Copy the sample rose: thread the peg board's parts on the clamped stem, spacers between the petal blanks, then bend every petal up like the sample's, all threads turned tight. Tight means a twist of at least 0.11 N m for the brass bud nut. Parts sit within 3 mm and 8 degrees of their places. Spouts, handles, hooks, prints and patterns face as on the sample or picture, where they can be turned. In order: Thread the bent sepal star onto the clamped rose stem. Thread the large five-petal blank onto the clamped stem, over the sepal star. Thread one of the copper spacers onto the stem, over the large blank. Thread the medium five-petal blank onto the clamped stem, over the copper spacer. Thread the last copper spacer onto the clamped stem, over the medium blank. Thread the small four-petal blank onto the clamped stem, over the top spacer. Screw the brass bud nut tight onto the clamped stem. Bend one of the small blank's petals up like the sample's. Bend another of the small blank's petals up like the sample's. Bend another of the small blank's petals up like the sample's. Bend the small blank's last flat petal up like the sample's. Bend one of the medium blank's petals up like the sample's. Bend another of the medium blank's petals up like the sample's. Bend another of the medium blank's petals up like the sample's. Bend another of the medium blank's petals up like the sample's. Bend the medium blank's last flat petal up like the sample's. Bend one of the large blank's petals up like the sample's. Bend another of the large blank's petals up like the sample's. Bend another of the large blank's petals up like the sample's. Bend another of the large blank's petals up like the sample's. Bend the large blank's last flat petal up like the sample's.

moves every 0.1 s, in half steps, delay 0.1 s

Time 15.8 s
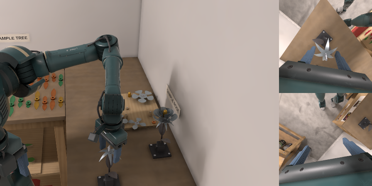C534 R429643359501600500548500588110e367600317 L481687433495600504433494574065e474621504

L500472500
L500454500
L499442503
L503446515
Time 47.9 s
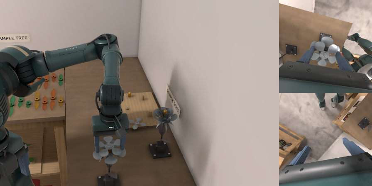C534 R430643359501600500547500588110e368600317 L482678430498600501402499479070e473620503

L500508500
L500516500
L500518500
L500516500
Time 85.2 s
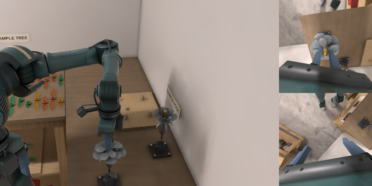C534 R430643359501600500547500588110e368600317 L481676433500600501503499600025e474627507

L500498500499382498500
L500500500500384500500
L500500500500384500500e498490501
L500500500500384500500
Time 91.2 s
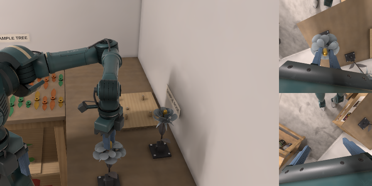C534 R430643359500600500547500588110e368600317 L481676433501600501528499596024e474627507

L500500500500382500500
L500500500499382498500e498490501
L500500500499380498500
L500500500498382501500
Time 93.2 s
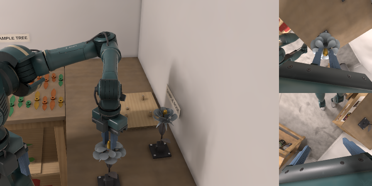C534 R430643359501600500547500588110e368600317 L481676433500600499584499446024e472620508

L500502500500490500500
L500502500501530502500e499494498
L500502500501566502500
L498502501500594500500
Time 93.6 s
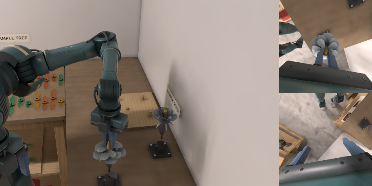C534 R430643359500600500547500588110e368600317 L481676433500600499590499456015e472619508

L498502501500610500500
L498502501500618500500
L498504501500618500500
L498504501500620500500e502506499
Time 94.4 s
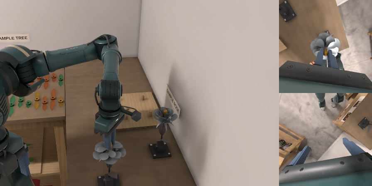C534 R430643359501600500547500588110e368600317 L481676433500600499446499416015e473623508

L498504504501620502500
L498504504501620502500
L498504504503618501500
L498504504503618501500
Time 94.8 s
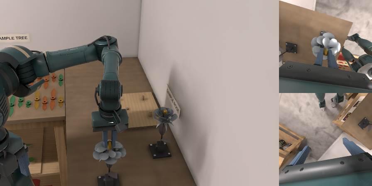C534 R430643359500600500547500588110e368600317 L481676433499600500401499488015e473624508

L499504503503618501500e502504499
L499504503501620502500
L499504503501618502500
L499504503503618501500
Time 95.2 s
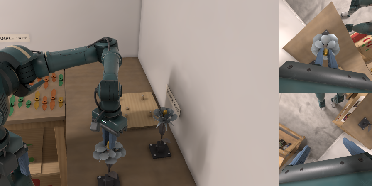C534 R430643359501600500547500588110e368600317 L481676433500600500429500570015e473625507

L499504503502620499500e500502500
L499504503500620500500
L499504503501618502500
L501504502503618501500
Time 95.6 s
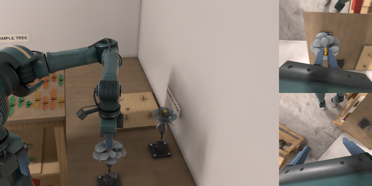C534 R430643359501600500547500588110e368600317 L481676433501600500510500600015e473626507

L501504502503616501500
L501504502502602499500e500500500
L501504502500582500500
L500504500500548500500
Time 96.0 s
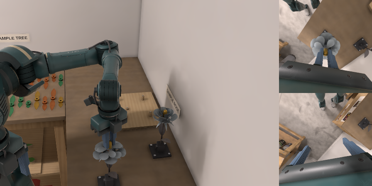C534 R430643359501600500547500588110e368600317 L481676433501600500580499559015e474628508

hold
hold
hold
L500502500502500499510
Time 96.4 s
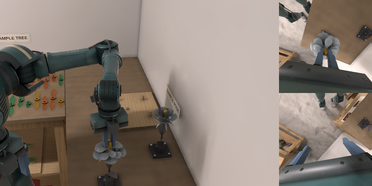C534 R430643359501600500547500588110e368600317 L481676433501600499591499541015e474628508

L500500500502494499509
L500500500500466500500
L500498500500434500500
L501500502500406500500
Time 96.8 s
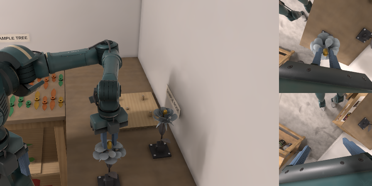C534 R430643359500600500547500588110e368600317 L481676433501600500587499550024e474628507

L500500500500390500500e498490501
L500500500500384500500
L500498500499382498500
L500500500499382498500
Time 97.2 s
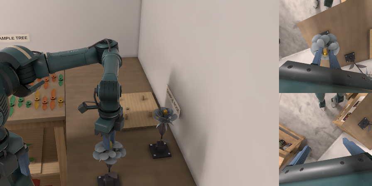C534 R430643359500600500547500588110e368600317 L481676433500600501526499596024e474627507

L500500500500384500500
L500500500498382501500e498490501
L500500500500380500500
L498500501500380500500
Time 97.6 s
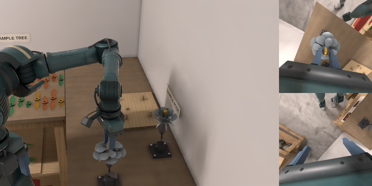C534 R430643359501600500547500588110e368600317 L481676433500600501442499582024e473626507

L500502500500382500500
L500500500499382498500
L500500500499382498500e497486502
L500500500500382500500
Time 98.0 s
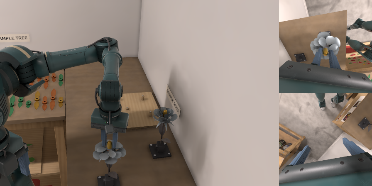C534 R430643359500600500547500588110e368600317 L481676433499600501400499506024e473625507

L500500500500382500500
L500500500500382500500
L500500500499382498500
L500500500499380498500e498492504
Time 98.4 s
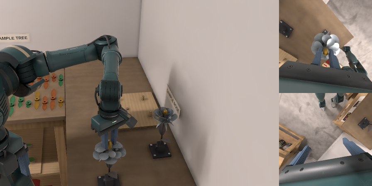C534 R430643359500600500547500588110e368600317 L481676433499600500432499426024e473623508

L500500500500382500500
L502500499498382501500
L502500499498382501500e497488499
L500500500500382500500
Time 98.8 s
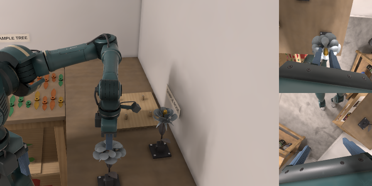C534 R430643359501600500547500588110e368600317 L481676433500600499516499401024e473622508

L499498498500384500500
L500500500500400500500
L500500500500418500484
L500502500500452500500
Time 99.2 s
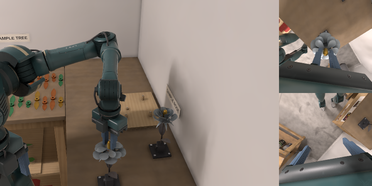C534 R430643359501600500547500588110e368600317 L481676433500600499584499445024e472620508

L500502500500488500500
L500504500500532500500
L498504501500566500500e500502500
L498504501500594500500
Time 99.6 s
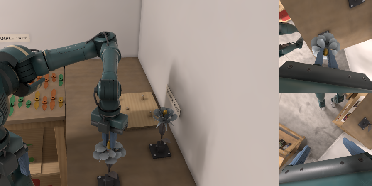C534 R430643359501600500547500588110e368600317 L481676433501600499589499455015e472620508

L498504501500612500500
L498504501502618499500
L498504501502620499500e502506499
L498504501501620502500
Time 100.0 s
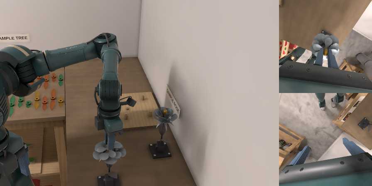C534 R430643359501600500547500588110e368600317 L481676433500600499533499406015e472621508

L498504501501620502500
L498504501501620502500
L498504501500620500500e501502497
L498504501502622499500
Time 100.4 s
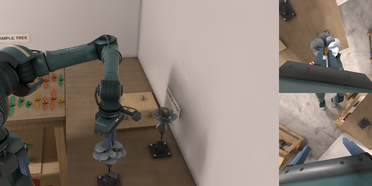C534 R430643359501600500547500588110e368600317 L481676433499600499447499415015e473623508

L499504503502620499500
L499504503501620502500
L499504503501620502500
L499504503503620501500e502504499
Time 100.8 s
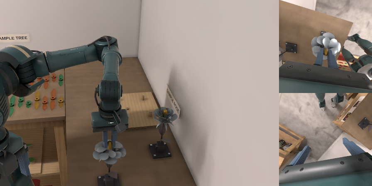C534 R430643359501600500547500588110e368600317 L481676433499600500401499488015e473624508

L499504503503620501500
L499504503502620499500
L499504503500622500500
L499504503501620502500e500504500
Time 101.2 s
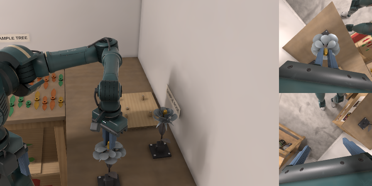C534 R430643359501600500547500588110e368600317 L481676433500600501428500570015e473625507

L499504503503620501500
L499504503503622501500
L499504503503620501500
L499504503503620501500e500502500
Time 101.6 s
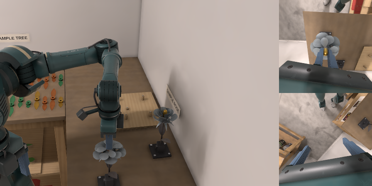C534 R430643359501600500547500588110e368600317 L481676433501600500509500600015e474627507

L499504503503618501500
L499504503501604502500
L499504503501586502500
L498504501502550499500
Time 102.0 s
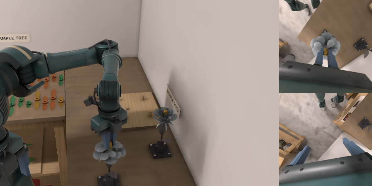C534 R430643359501600500547500588110e368600317 L481676433501600500580499560015e474628508

L498504501502518499500
hold
hold
L498502501500502500510
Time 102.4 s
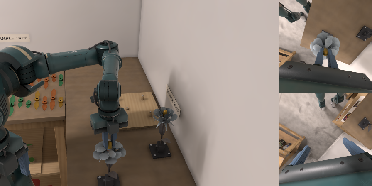C534 R430643359501600500547500588110e368600317 L481676433501600500591499541015e474628508

L498502501500496500509
L498500501500468500500
L501498502500434500500e501494497
L502500499500408500500
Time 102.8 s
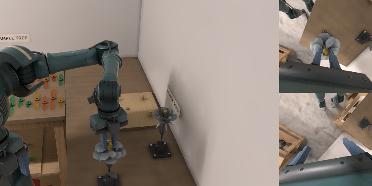C534 R430643359501600500547500588110e368600317 L481677433501600500583499556024e474628508

L500502500500392500500
L500500500500384500500e499490498
L500498500500382500500
L500498500500382500500
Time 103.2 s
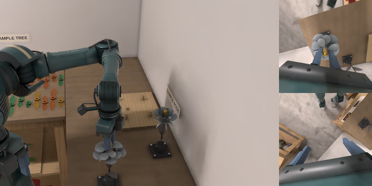C534 R430643359500600500547500588110e368600317 L481677433501600501516499599024e474627507

L500500500500382500500
L500502500499382498500e498492501
L500500500499380498500
L500498500498380501500
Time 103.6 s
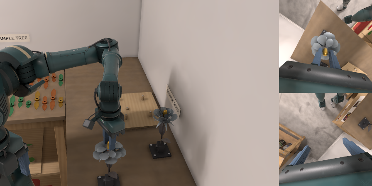C534 R430643359500600500547500588110e368600317 L481677433500600501433499574024e474626507

L500500500498382501500
L500502500500382500500e498490504
L500502500500384500500
L500498500499384498500
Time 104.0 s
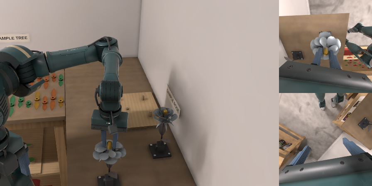C534 R430643359501600500547500588110e368600317 L481677433499600500400499495024e473624507

L500500500500382500500
L500500500500380500500e498492501
L500500500500382500500
L500500500500384500500
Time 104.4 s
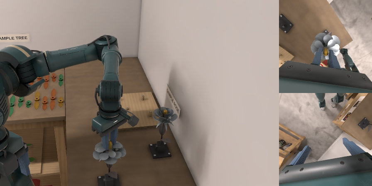C534 R430643359500600500547500588110e368600317 L481677433499600500441499419024e473623508

L500500500500382500500e498492501
L500500500500382500500
L500500500500382500500
L500500500500382500500e497488499
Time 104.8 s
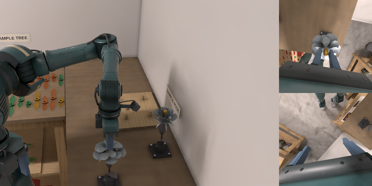C534 R430643359501600500547500588110e368600317 L481677433500600499525499403024e473622508

L500500500499384498500
L500500500499398498500
L500500500500418500484
L500500500500452500500
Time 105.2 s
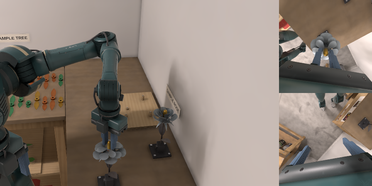C534 R430643359501600500547500588110e368600317 L481677433501600499587499451024e472620508

L500502500500490500500
L500502500501530502500
L500502500501564502500e500500500
L500502500500590500500
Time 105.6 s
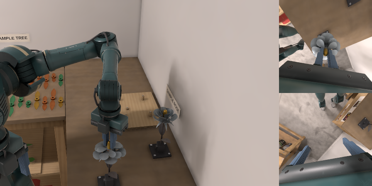C534 R430643359501600500547500588110e368600317 L481677433501600499586499449015e472620508

L498502501500604500500
L498502501500612500500
L498502501500614500500
L498502501500614500500e502506499
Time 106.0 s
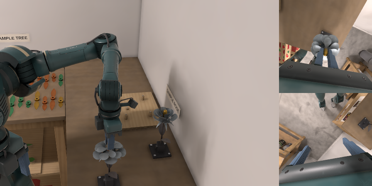C534 R430643359500600500547500588110e368600317 L481677433500600499524499403015e472621508

L498502501500612500500
L498502501500614500500
L497502502502612499500e501502497
L497504502502612499500
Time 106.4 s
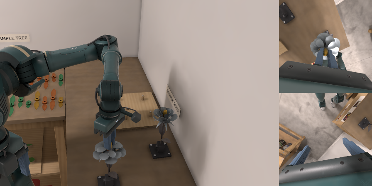C534 R430643359500600500547500588110e368600317 L481677433499600499443499418015e473623508

L497504502501614502500
L498504504501614502500
L498504504503612501500
L498504504503614501500e502504499
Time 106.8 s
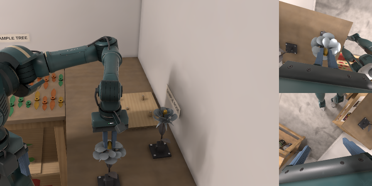C534 R430643359501600500547500588110e368600317 L481677433499600500401499489015e473624508

L499504503503610501500
L499504503501600502500
L499502503501578502500
L499502503500546500500
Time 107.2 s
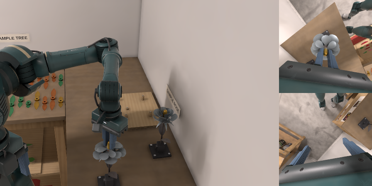C534 R430643359501600500547500588110e368600317 L481677433500600500421499562015e473625507

hold
hold
hold
L499506503503534501500
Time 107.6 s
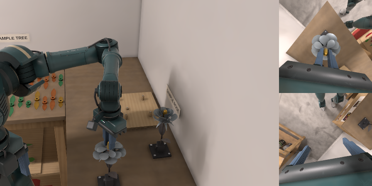C534 R430643359501600500547500588110e368600317 L481677433500600500430500571015e473626507

L499508503503570501500e500498500
L499510503501596502500
L499510503501610502500
L499508503503618501500
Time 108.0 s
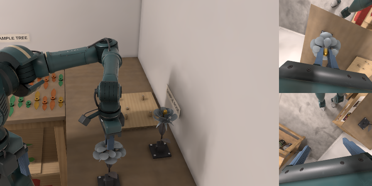C534 R430643359501600500547500588110e368600317 L481677433500600500477500597015e473626507

L499508503502620499500
L499506503503618501500e500502500
L499506503503616501500
L501504502503604501500
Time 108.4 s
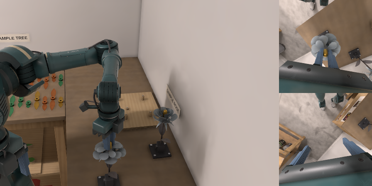C534 R430643359501600500547500588110e368600317 L481678433501600500561499580015e474627508

L500504500500584500500
L502502499500548500500
L500502500
L500502500502504499500
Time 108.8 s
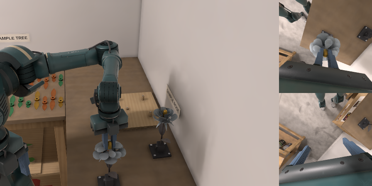C534 R430643359501600500547500588110e368600317 L481678433501600500591500541015e474629508

hold
L500502500500500500540
L500500500500500500540
L500500500500500500540
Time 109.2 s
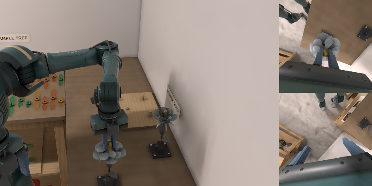C534 R430643359501600500547500588110e368600317 L481678433500600500592500540022e474629508

L502498499500500500540
L502496499500500500540
L500490500500500500540
L500482500502500496540
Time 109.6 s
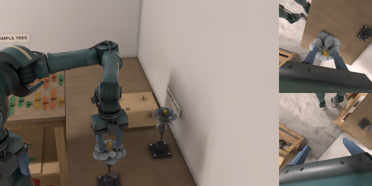C534 R430643359501600500547500588110e368600317 L481677433500600500592500540058e474629508

L499478498508502480540
L497480499516504463539
L496488498521506446500
L499496498524508440500e505458448
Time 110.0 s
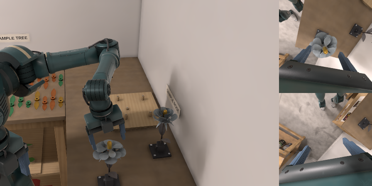C534 R430643359500600500547500588110e368600317 L481673433520598508590478537094e474625505

L506504501518506459500e501460463
L511510505508502483500
L508510504
L504504502500500500500
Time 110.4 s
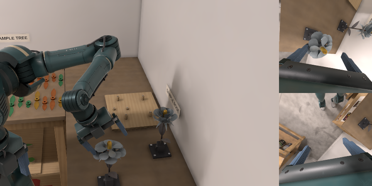C534 R430643359501600500547500588110e368600317 L482674433545588516583453530110e475619497

L509498503
L516492506
L515482507
L515472507501500497500
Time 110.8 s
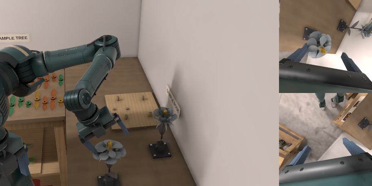C534 R429643359501600500547500588110e368600317 L483674433544589516583454530110e475619498

L520464508e493480512
L527468511
L528478512
L528488512
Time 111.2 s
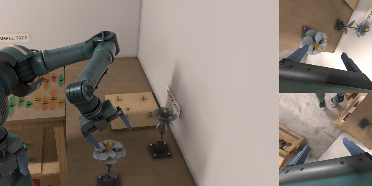C534 R429643359501600500547499588110e368600317 L485667434544588516583453530110e474616500

L521494510
hold
hold
hold
